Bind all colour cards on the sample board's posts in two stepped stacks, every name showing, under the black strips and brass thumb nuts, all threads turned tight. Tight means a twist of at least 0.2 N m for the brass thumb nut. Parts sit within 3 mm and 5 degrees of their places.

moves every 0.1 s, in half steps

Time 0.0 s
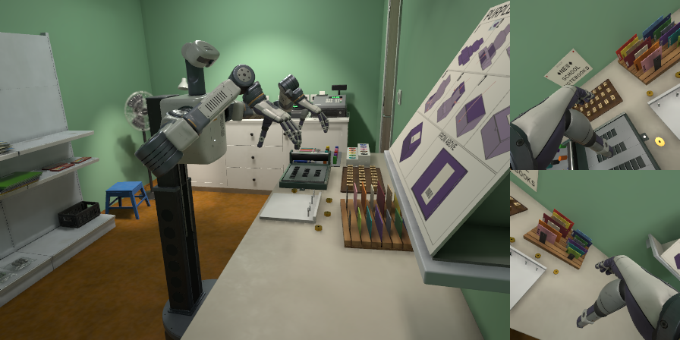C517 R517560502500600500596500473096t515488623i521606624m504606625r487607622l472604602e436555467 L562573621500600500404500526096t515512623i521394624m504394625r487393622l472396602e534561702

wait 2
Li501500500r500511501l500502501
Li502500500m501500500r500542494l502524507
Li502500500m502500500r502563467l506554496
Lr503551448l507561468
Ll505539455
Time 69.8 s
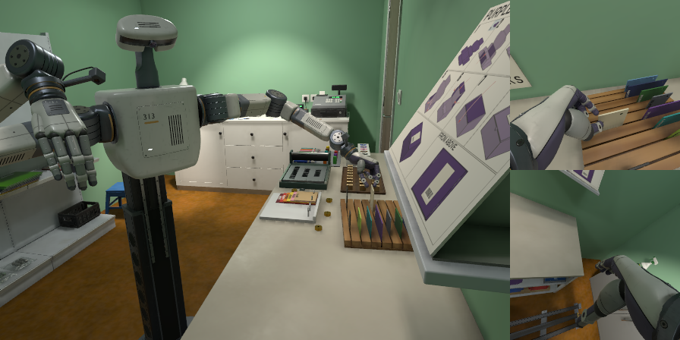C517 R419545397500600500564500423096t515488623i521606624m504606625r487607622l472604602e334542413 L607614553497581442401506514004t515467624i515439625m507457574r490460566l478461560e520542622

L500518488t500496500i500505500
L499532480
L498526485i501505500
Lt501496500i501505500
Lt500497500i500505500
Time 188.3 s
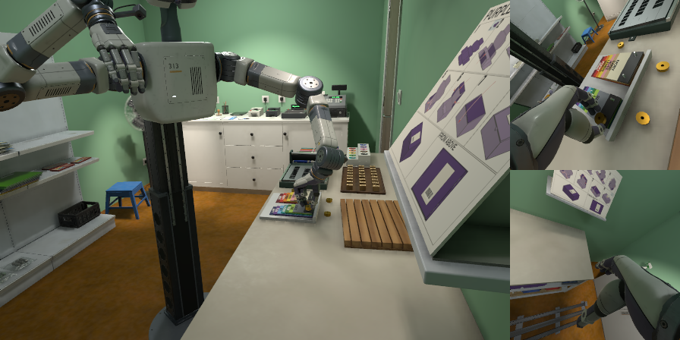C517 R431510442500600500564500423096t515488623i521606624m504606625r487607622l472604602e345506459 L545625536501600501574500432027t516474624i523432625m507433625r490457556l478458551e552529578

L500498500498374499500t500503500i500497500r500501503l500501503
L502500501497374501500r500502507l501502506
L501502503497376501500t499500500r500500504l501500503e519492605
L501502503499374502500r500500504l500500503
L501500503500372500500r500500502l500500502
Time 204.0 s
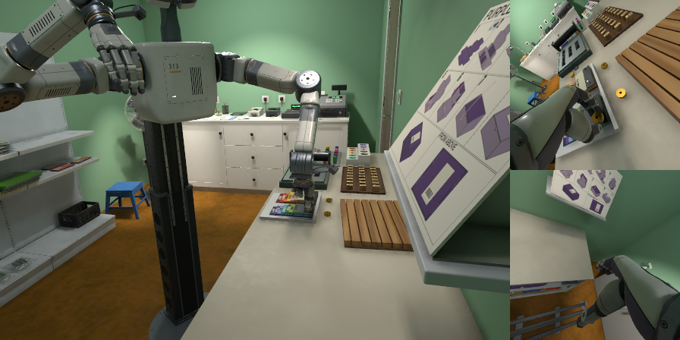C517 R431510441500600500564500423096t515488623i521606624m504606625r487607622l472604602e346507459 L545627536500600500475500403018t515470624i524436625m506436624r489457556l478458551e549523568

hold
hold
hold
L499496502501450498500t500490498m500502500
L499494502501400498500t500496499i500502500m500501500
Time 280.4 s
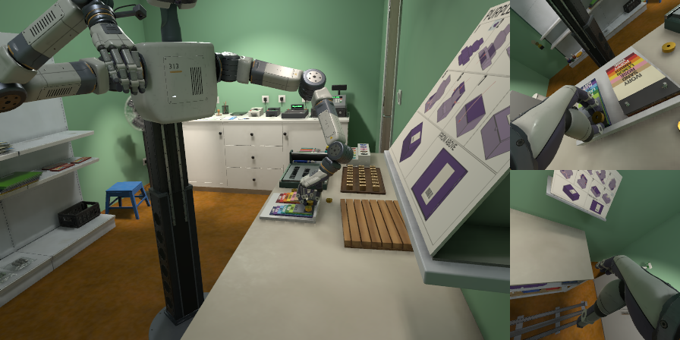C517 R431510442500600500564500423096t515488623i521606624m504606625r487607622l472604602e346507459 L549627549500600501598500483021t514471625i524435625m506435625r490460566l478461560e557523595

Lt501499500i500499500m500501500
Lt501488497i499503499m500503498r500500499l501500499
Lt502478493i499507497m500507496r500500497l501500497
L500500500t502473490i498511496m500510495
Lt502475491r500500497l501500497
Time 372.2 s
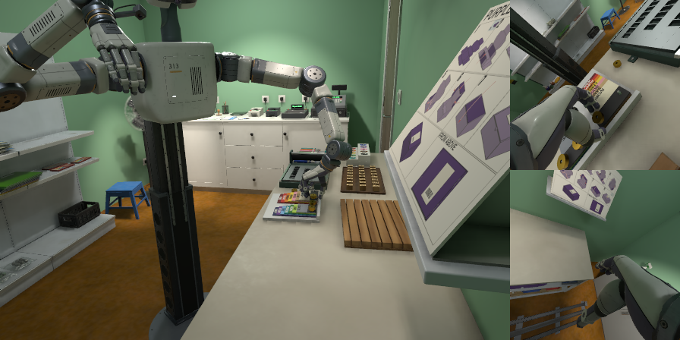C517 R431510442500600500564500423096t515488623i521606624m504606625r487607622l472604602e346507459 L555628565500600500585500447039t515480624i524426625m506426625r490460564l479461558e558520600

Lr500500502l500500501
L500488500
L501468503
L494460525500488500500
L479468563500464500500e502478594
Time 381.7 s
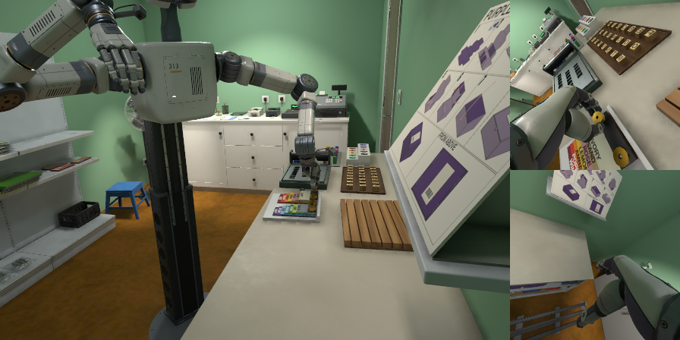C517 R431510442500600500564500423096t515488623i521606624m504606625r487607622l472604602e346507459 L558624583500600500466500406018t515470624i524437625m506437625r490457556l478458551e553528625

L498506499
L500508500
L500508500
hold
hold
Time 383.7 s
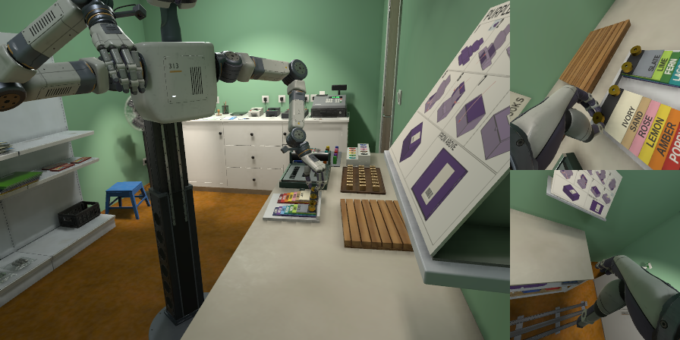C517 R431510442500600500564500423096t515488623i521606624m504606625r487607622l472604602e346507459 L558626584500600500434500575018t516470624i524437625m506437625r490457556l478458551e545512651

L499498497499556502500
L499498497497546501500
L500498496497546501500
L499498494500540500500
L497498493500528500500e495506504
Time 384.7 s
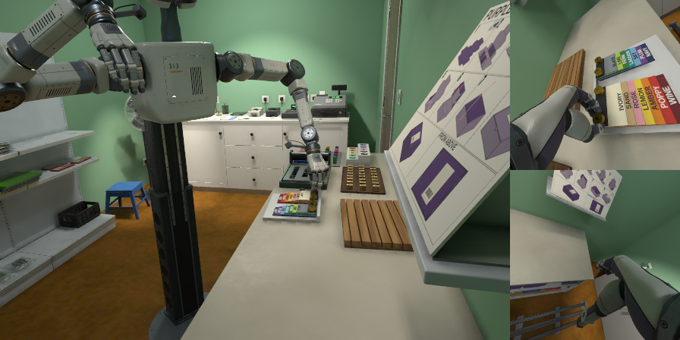C517 R431510442500600500564500423096t515488623i521606624m504606625r487607622l472604602e346507459 L558626583500600501484499599018t516471624i524438625m506438624r490457556l478458551e543513654

L500498500500512500500
L498498499500512500500
L499500497500512500500e491514506
L499500497498510499500
L500498500498510499500
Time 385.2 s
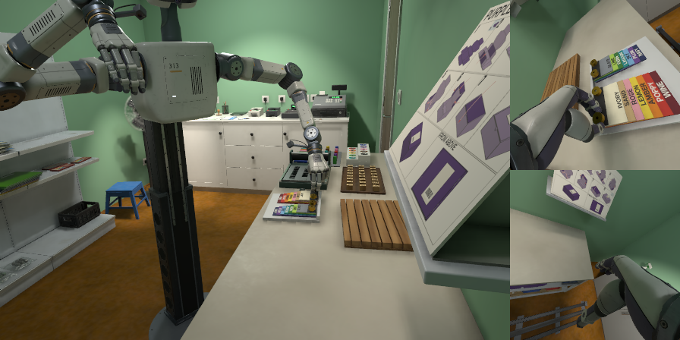C517 R431510442500600500564500423096t515488623i521606624m504606625r487607622l472604602e345506459 L559626584500600500494500600018t516470624i524438625m506437625r490457556l478458551e540516657

L499498497500512500500
L499500497499512502500
L499498497499512502500
L498498499500510500500
L499498497500510500500
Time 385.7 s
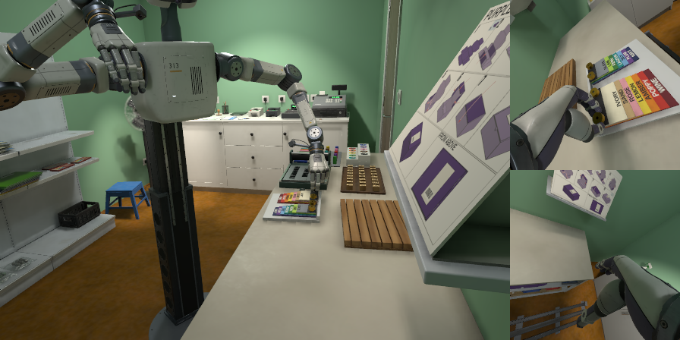C517 R431510442500600500564500423096t515488623i521606624m504606625r487607622l472604602e345506459 L559626583500600500504500600018t516471624i524438625m506438625r490457556l478458551e540518657

L499498497500512500500
L498500499500512500500
L498500499500512500500
L498498499500510500500
L499500497500530500500
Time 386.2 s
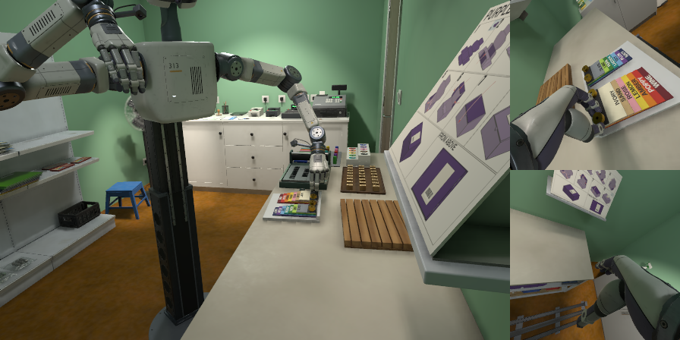C517 R431510442500600500564500423096t515488623i521606624m504606625r487607622l472604602e345506459 L559626583500600500514500599018t516471624i524438625m506438625r490457556l478458551e540519657

L499500497500570500500
L499500497500604500500
L499500497500620500500
L499500497500622500500
L498500499502620501500
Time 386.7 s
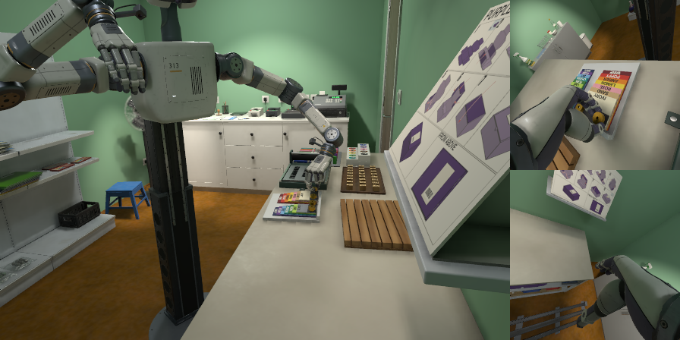C517 R431510442500600500564500423096t515488623i521606624m504606625r487607622l472604602e345506459 L559626583500600500583500557018t516471624i524438625m506438624r490457556l478458551e541534648

L497500498502622501500
L497500498502622501500
L498500499502622501500
L498502499500622500500
L498502499500622500500
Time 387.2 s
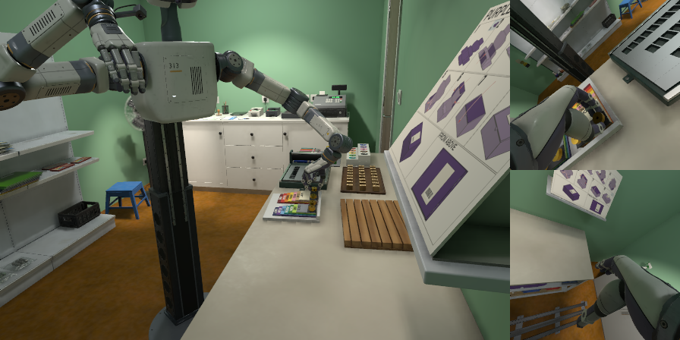C517 R431510442500600500564500423096t515488623i521606624m504606625r487607622l472604602e345506459 L558626583500600500594500466018t517471624i524437625m506438624r490457556l478458551e545542631

L498500499501622498500t498486496i499504498
L498502499503622499500
L497502501503622499500
L497500501502602501500
L497500501500556500500
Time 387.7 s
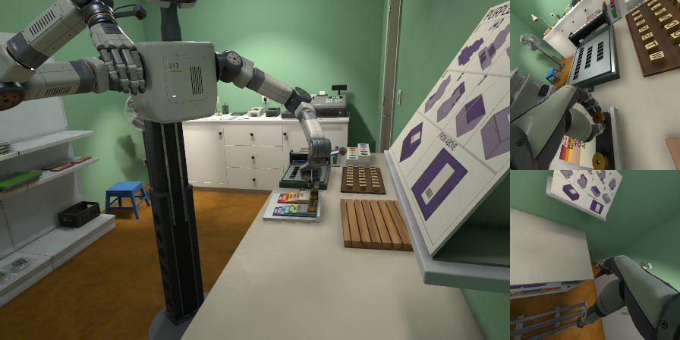C517 R431510442500600500564500423096t515488623i521606624m504606625r487607622l472604602e345506459 L558626583500600500510500400018t516470624i524436625m507437625r490457556l478458551e547541627

L499502502500518500500
hold
hold
Lt499485495i499507498m499507497
Lt500477492i498511497m499511495e508492495
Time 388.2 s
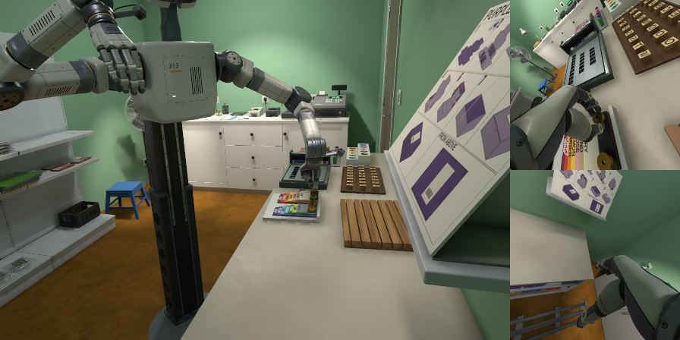C517 R431510442500600500564500423096t515488623i521606624m504606625r487607622l472604602e345506459 L558626583500600500502500400018t516469624i524437625m506437624r490457556l478458551e547541628

Lt500476491m499512495e515480488
L498500499t500475490i498512496m500513495e519472486
Lm500512495e518470483
Lt499476491e518470483
Le516472482
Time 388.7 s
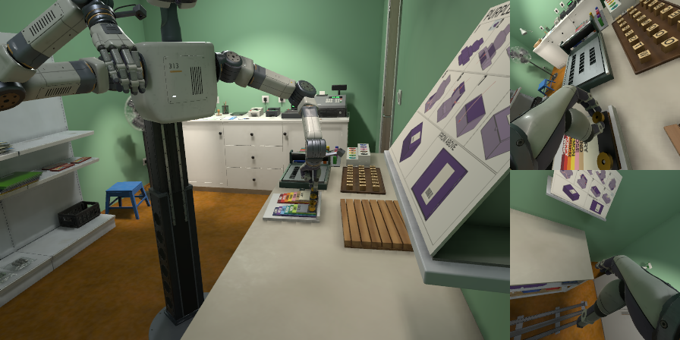C517 R431510442500600500564500423096t515488623i521606624m504606625r487607622l472604602e345506459 L558627583501600500502500400017t516469624i524437625m506437624r490457556l478458551e551534624

Lt499478492i498511497e516472482
L497500501500498500500t499481493i499509497m499510496e515472481
L499498502500462500500t499492498i499504499m500504499e510482485
L499496502500416500500t500501500i500499500m500499500
L498492499500388500500t501502500i500497500m500497500
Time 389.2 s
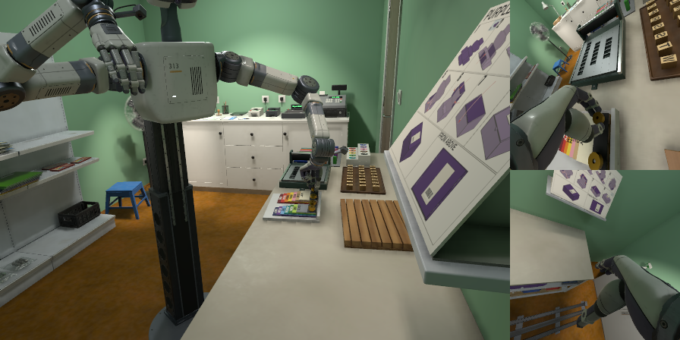C517 R431510441500600500564500423096t515488623i521606624m504606625r487607622l472604602e345506459 L558626583501600500538500408020t515471624i524436625m506436625r490457556l478458551e554529621

L498490499499382502500t501504500i500495500m500496500
L500492500499380502500
L502496501500380500500
L503498499500380500500t500502500m500499500r500501502l500501501
L502498501498382499500m500499500
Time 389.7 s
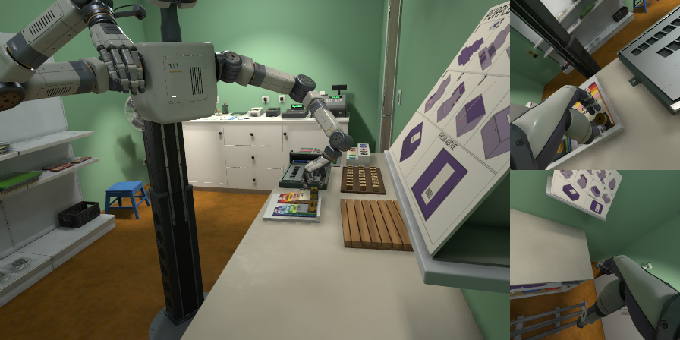C517 R431510442500600500564500423096t515488623i521606624m504606625r487607622l472604602e345506459 L558625583500600501599500488028t516475624i524432625m506432625r490458557l478459551e552529630

L502498501498380499500t499501500i500499500m500499500r500502506l501502505
L502498501498382499500m500499500r500501504l501501504
L502500501498380499500
L499500502498380499500r500500502l500500502
L499500502498382499500
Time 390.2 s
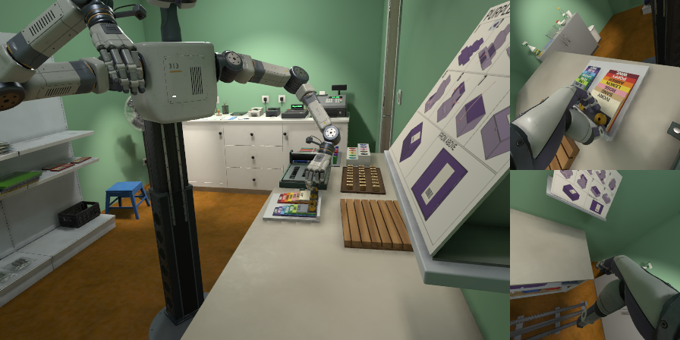C517 R431510442500600500564500423096t515488623i521606624m504606625r487607622l472604602e345506459 L558625583499600501559500581029t515475624i524431625m506431625r490459562l478460556e547520646

L499500502498382499500r500500502l500500502
L499500502498392499500r500500502
L499498502498402499500r500500502l500500502
L499500502500408500500r500500502
L497500501501404498500l501500501
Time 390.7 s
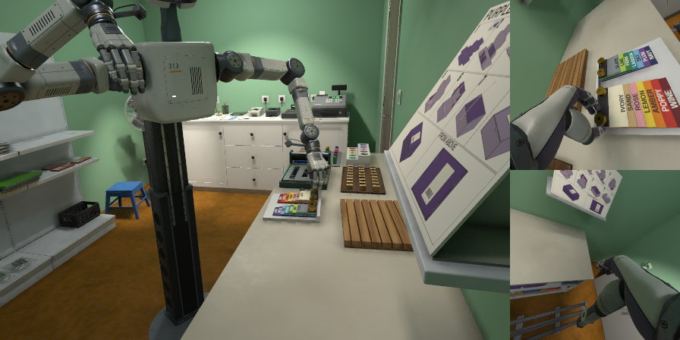C517 R431510442500600500564500423096t515488623i521606624m504606625r487607622l472604602e345506459 L559625584499600500471500596030t515476624i524431625m506431625r490459565l478460559e543511654

L498500499501402498500r500501501l501500501
L499500497501394498500r500501501
L501500498500386500500
L500500500500382500500
L500500500501380498500
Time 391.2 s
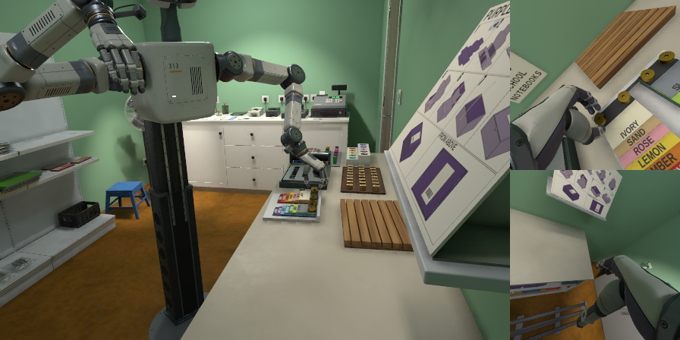C517 R431510442500600500564500423096t515488623i521606624m504606625r487607622l472604602e345506459 L558625584499600499408499540030t515476624i524431625m506431625r490460566l479460559e543518652

L498502499501380498500
L499502497501380498500
L500504496501380498500
L500506496503380499500
L500508496502382501500
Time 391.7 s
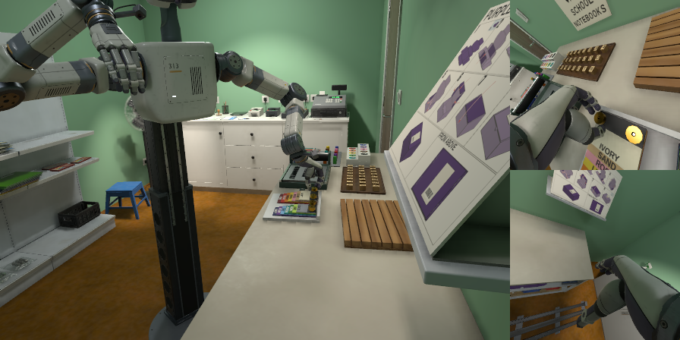C517 R431510442500600500564500423096t515488623i521606624m504606625r487607622l472604602e345506459 L558626584500600500427500432030t515476624i524431625m506431625r490460566l479460559e543537641

L502508497500382500500e492558445
L502506497500418500500
L502502497500464500500
hold
hold
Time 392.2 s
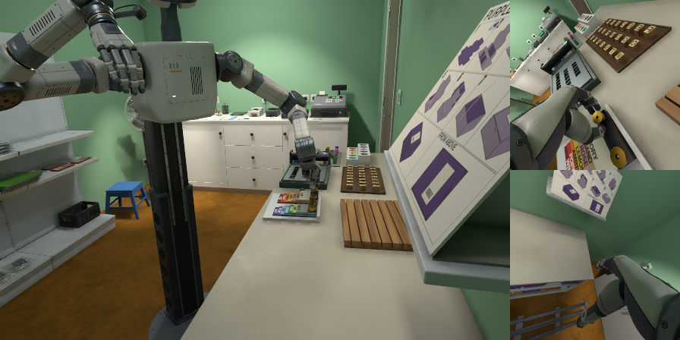C517 R431510442500600500564500423096t515488623i521606624m504606625r487607622l472604602e345506459 L558626583500600499466499406030t515476624i524431625m506431625r490460566l479460559e542545634

L500500500t500495500i500504500m500504500
hold
Li500504500m500504500
Lt499500500i499500500m500499500
Lt500496499i499502500m500501500r500500499
Lt500495498i499502499m500502499r500500497l500500497
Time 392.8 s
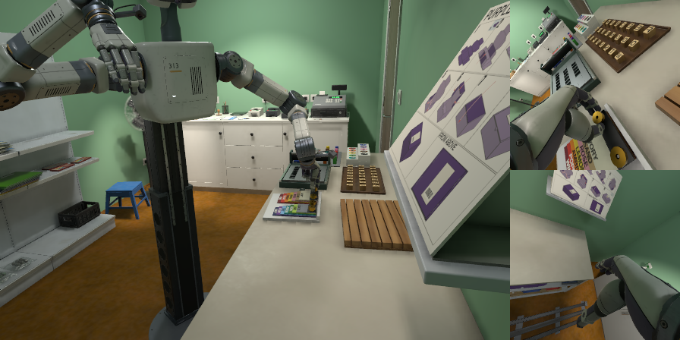C517 R431510442500600500564500423096t515488623i521606624m504606625r487607622l472604602e345506459 L558627583500600499466499406021t515471624i523434625m506435625r490460566l479460559e542545634

L500500500500516500500i500503499
L502500501500560500500t500495499i500503499m500503499r500500497
L502500501500600500500t500494499i500504499r500500497l501499498
L499500502501618498500t500492498m500503499l501499498
L499500502501620498500t500490498i500503500m500504499r500500497l501499498
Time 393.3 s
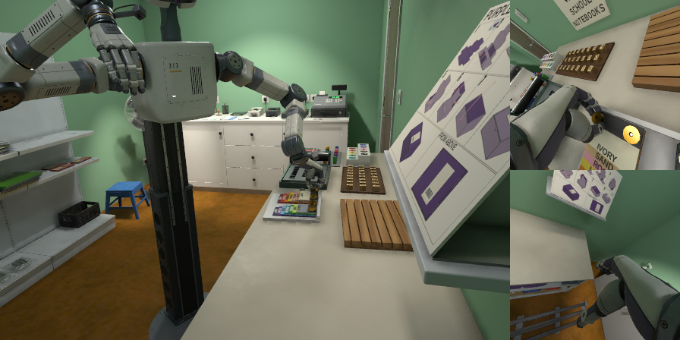C517 R431510442500600500564500423096t515488623i521606624m504606625r487607622l472604602e345506459 L558627583500600500414500449019t516470624i524436625m506436625r490460561l479460555e543539640

L502500501500620500500t500489497i499504499r500500497l500500498
L502500501500620500500t500488497i499505499m500505498l500500498
L502500501500620500500m500506498r500499498l500500498
L503500499497622501500r500499498l500499498
L503500499497620501500m500505498
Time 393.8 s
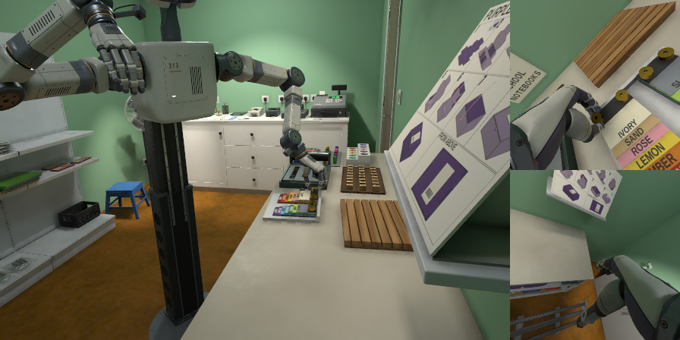C517 R431510442500600500564500423096t515488623i521606624m504606625r487607622l472604602e345506459 L558627583500600500413500550018t516470624i523437625m506437625r490459557l478459552e543520652

L503500499500620500500t500487496r500499499
L504500498500620500500
L502498497499622502500
L502500497499622502500t499487496r499499499
L502500497499622502500
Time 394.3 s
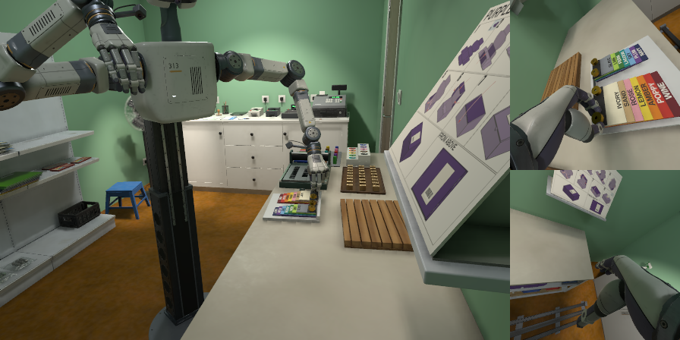C517 R431510442500600500564500423096t515488623i521606624m504606625r487607622l472604602e345506459 L558627584500600500501500600018t516470624i523437625m506436624r490458556l478458551e543513654

L500500496500620500500
L500500496500620500500
L500500496499620502500
L499500494501620503500e515562443
L499500494502622501500
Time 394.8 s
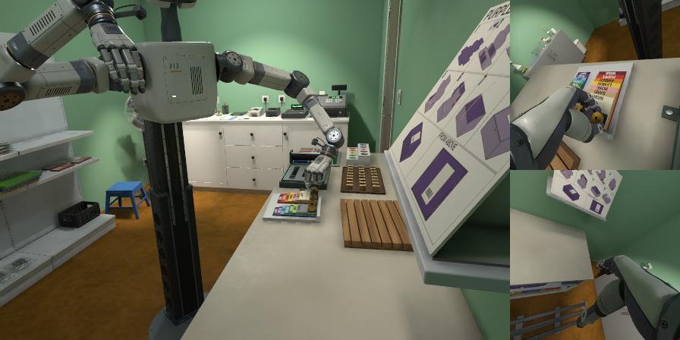C517 R431510442500600500564500423096t515488623i521606624m504606625r487607622l472604602e345506459 L558627584500600500587500549018t515470624i523437625m506436624r490458556l478458551e547525644

L499500494500620500500
L497500493500620500500
L496500495502620501500
L496500495502622501500
L496500495502622501500
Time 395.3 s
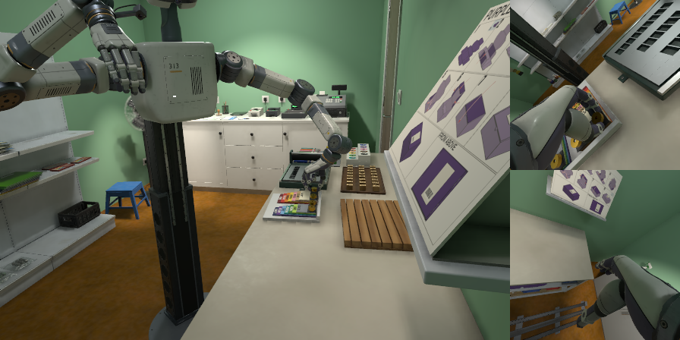C517 R432510442500600500564500423096t515488623i521606624m504606625r487607622l472604602e345506459 L559627583500600500585500448018t515470624i523437625m506436624r490458556l478458551e550533629

L495500497500620500500
L495500497500620500500
L496500500500620500500
L496500500502604501500
L496498500502560501500
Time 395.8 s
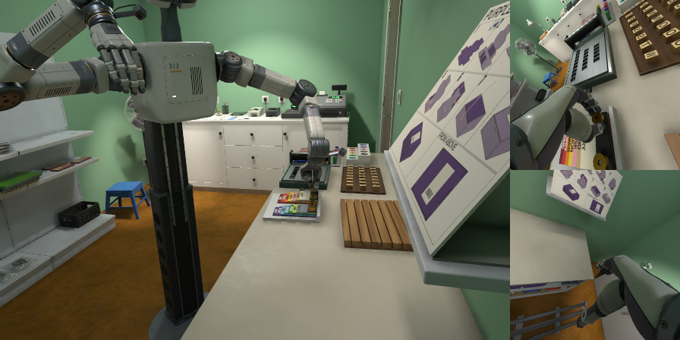C517 R431510441500600500564500423096t515488623i521606624m504606625r487607622l472604602e345506459 L559627583500600500505500400018t516470624i523437625m506436624r490458556l478458551e552534624

L496500500500522500500
Le503494495
L496500500500500500500
hold
L497500501500496500500t498489497i500503499m500504499r500499500
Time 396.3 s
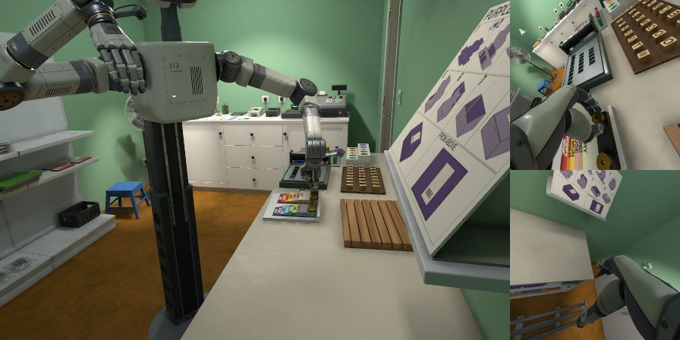C517 R431510442500600500564500423096t515488623i521606624m504606625r487607622l472604602e345506459 L559627583501600500502500400018t516470624i523437625m506436625r490458556l478458551e552533623

L497498501500460500500t499496499i500501500m500502500
L497494501500416500500t500501500i500499500m500499500r500501500
L497492501500386500500t501503500i500497500m500497500r500501500
L498490499499380502500t501503500i500496500m500496500
L500492500499380502500m500497500
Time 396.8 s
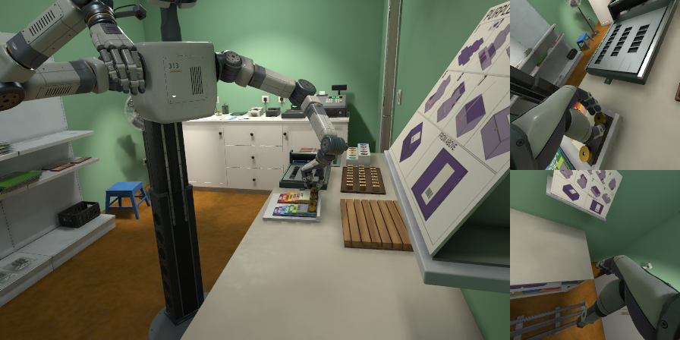C517 R431510442500600500564500423096t515488623i521606624m504606625r487607622l472604602e345506459 L558625583500600501573500431026t515473624i524433625m506433625r490458556l478458551e551533625

L501494498498378499500
L501498498498380499500t500501500r500500501l500501501
L501500498500380500500t500502500i500499500m500499500r500501502l500502504
L503500499500380500500r500501506l500501503
L502500501498382499500i500499500r500501504l501502503
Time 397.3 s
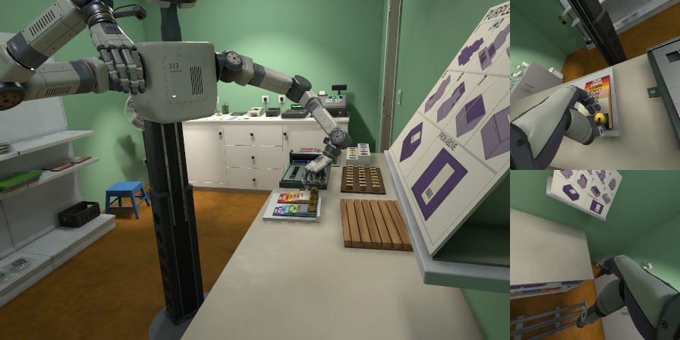C517 R431510442500600500564500423096t515488623i521606624m504606625r487607622l472604602e345506459 L558625583500600502595500530029t515475624i524432625m506431625r490460560l478460555e548529638

L502498501498380499500i500499500r500500503l501501504
L500498500498380499500r500500502
L500500500498380499500r500500502l500499503
L500500500498382499500r500500502l500500502
L500500500498400499500r500500502
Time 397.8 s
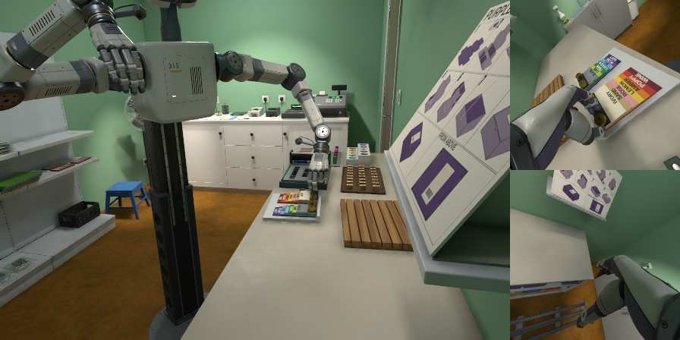C517 R431510442500600500564500423096t515488623i521606624m504606625r487607622l472604602e345506459 L558625583499600501523500597030t515475624i524431625m506431625r490460564l478461559e544516652

L499500502498422499500r500500502
L499500502499438497500r500500502
L500500500499442497500
L500498496498428499500
L499500497500406500500
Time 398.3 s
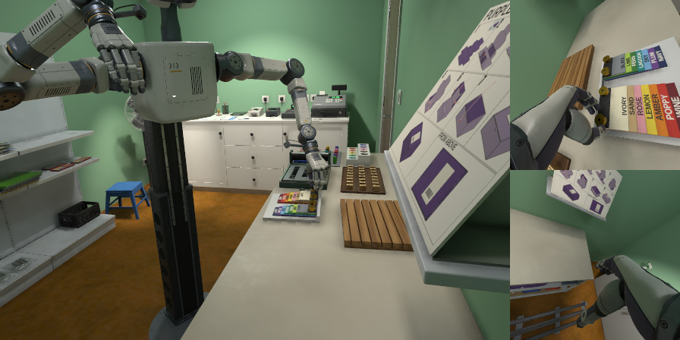C517 R431510442500600500564500423096t515488623i521606624m504606625r487607622l472604602e345506459 L559625583500600499461501592030t515475624i524431625m506431625r490460566l478461559e543511655

L499502502502388501500e506514490
L499502502500382500500
L501498498501382498500
L497500501502382501500
L498502499500382500500
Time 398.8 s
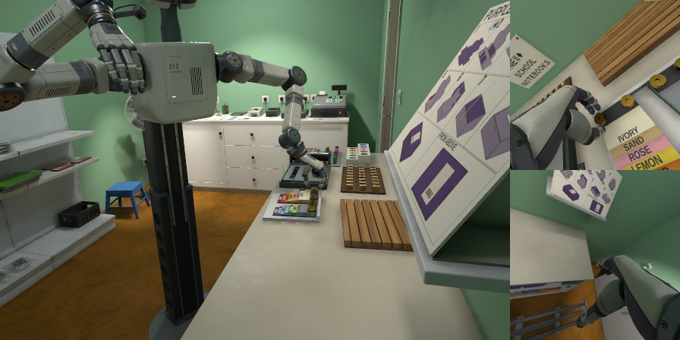C517 R431510442500600500564500423096t515488623i521606624m504606625r487607622l472604602e346506459 L558625584499600499401499514030t515475624i524431625m506431625r490460566l478461559e545520650

L499504497501380498500
L499506497503380499500e508574436
L500506496503380499500
L502506497501380498500
L500508496500380500500
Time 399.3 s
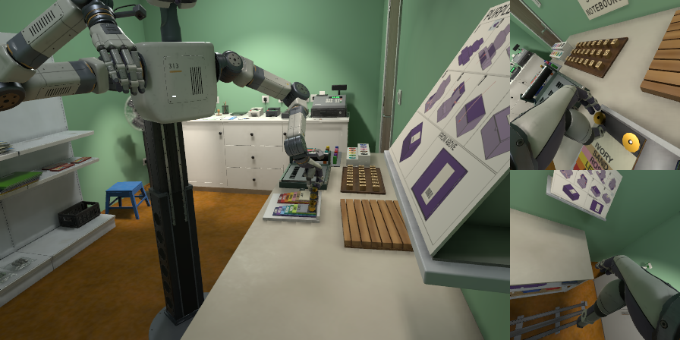C517 R431510442500600500564500423096t515488623i521606624m504606625r487607622l472604602e345506459 L558626584500600500439500421030t515475624i524431625m506431625r490460566l478461559e546537636

L500506496500410500500e499534461
L500504496500454500500
hold
hold
L500500500500500500500i500501500
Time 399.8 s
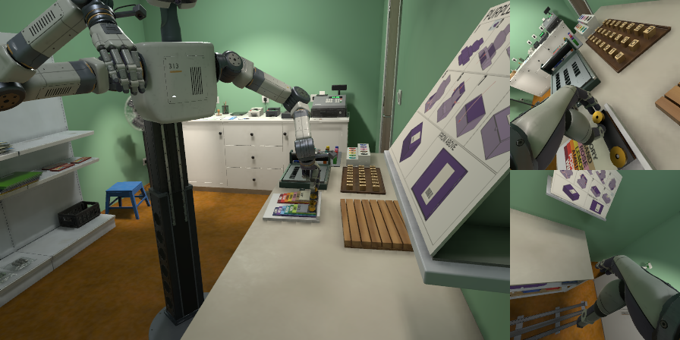C517 R431510442500600500564500423096t515488623i521606624m504606625r487607622l472604602e345506459 L558627583500600500466500406030t515475624i524431625m506431625r490460566l478461559e546541631

Lt500496500i500505500m500504500
hold
Li500505500m500504500
Lt499497500i499500500m500504500
L500500500t499497500i500499500
Lt500498499i500503499m500501499
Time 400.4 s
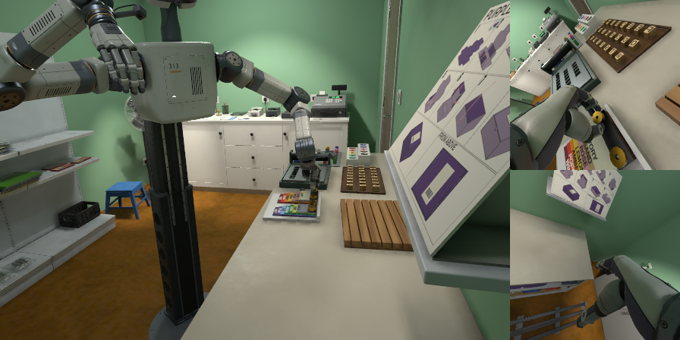C517 R431510442500600500564500423096t515488623i521606624m504606625r487607622l472604602e345506459 L558627583500600500466500406020t515471624i524435625m506436625r490460566l478461559e546541631

L500500500t501494498i500506498m500502498r500500497l501499498
Li499505499m500502499
L500500500500530500500t501494498i499505499m500503499r500500497l501499497
L502500501500574500500t501493498r500500497
L502500501500608500500i499506499m500503499r500500497l500500498
L502500501498618499500t500493499i499505499r500500497l500500498
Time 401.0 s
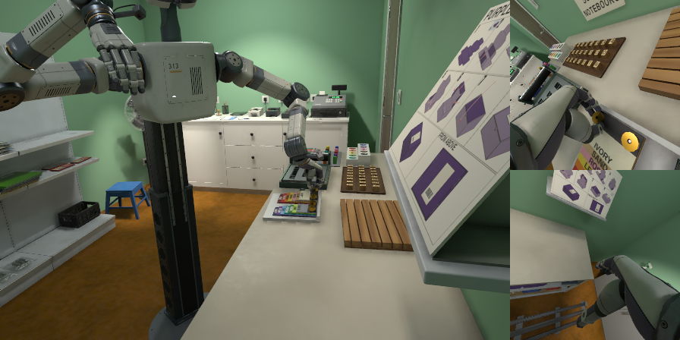C517 R431510442500600500564500423096t515488623i521606624m504606625r487607622l472604602e345506459 L558627583500600500423500437019t515470623i524436625m506437624r490460561l479460555e546537636

L500500500498620499500r500500497l500500498
L501500498500620500500l500499498
L501500498500620500500t500491497r500499497l500499498
L501500498500620500500t500492498l500499498
L501500498498620499500t501491498l500499498
